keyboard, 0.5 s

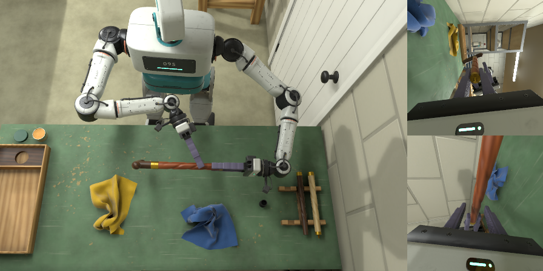R 28 1225 371, 45 31 -84, -1 94 34, 56. L 83 1231 363, -100 0 2, 0 -100 -10, 26. Base. Camera 1413, 3 93 37, 100 -3 0

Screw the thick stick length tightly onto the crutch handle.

R> d3 f2 s4 x40 L> x10
